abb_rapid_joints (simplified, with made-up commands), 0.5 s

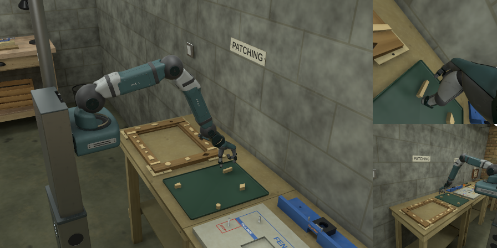R joints 9 68 90 -15 -13, 666 -90 56, 0 -13 -99, 100 1 0, 41, tips 15 8 125, 15 85 126, 6 43 73. Torso joints 862. Base. Camera -255 -1377 1073, 42 78 -46, 88 -47 0
MoveAbsJ [9.2,67.9,89.6,-15.2,-12.5], v10, fine, tool0;
g_MoveTo 41.0;
Set_thumb [15.3,8.5,124.6];
Set_index [15.1,85.4,125.8];
Set_middle [6.1,43.5,73.1];
Set_torso [861.8];
Set_base [0.0,0.0,0.0];

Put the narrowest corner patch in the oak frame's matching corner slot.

MoveAbsJ [9.2,72.3,86.3,-16.4,-12.3], v60, fine, tool0;
g_MoveTo 39.7;
Set_thumb [15.3,8.7,124.6];
Set_index [15.2,85.3,125.8];
Set_middle [6.1,43.5,73.9];
